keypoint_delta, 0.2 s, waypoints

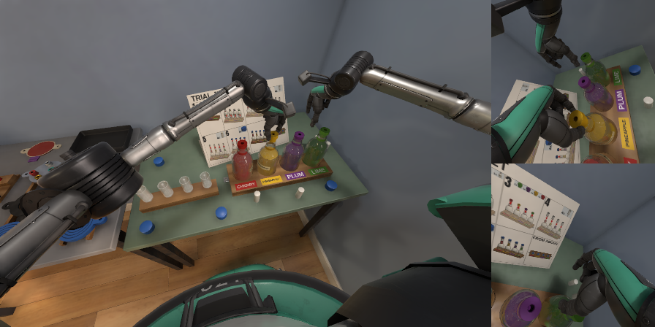R 240 350 506, 1 100 0, 5 0 100, 43, tips 15 7 124, 15 86 125, 6 44 74, -10 40 66, -21 39 60. L 97 361 422, 0 100 1, -73 1 -68, 16, tips 18 -24 124, 16 -65 126, 7 -45 63, -10 -43 56, -22 -42 51. Base. Head -14 48. Camera 571, 1 78 63, 100 -1 0

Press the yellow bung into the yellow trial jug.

R500500500500500496500500505t500500500i500500500m500500500r500500500l500500499 L498513505511499510488499489t501470489i505531486m500500500r500500500l500500500 B500500501 E504500
